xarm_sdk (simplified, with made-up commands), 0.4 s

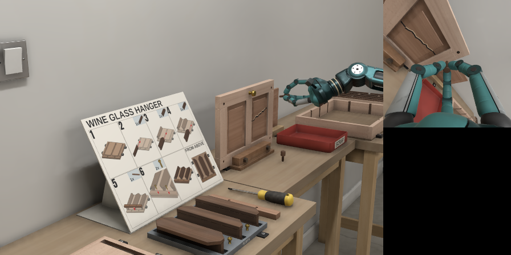R 208 423 206, 44 87 -21, 82 -30 49, 9, tips 0 -12 152, 10 6 152, -12 7 152. Base. Camera -1587 497 574, 95 14 -26, 15 -99 -1
arm.set_servo_cartesian([208.3, 423.2, 206.1, 113.4, -57.8, 132.9])
arm.set_gripper_position(50)
arm.move_thumb(0.0, -12.4, 152.2)
arm.move_index(9.8, 5.7, 151.9)
arm.move_middle(-12.4, 7.1, 152.4)
base.move(0.0, 0.0, 0.0)

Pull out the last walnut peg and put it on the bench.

arm.set_servo_cartesian([197.3, 408.1, 174.5, 139.7, -48.4, 111.7])
arm.set_gripper_position(82)
arm.move_thumb(0.0, 9.8, 139.1)
arm.move_index(-16.3, -8.4, 132.8)
arm.move_middle(15.7, -9.9, 131.3)
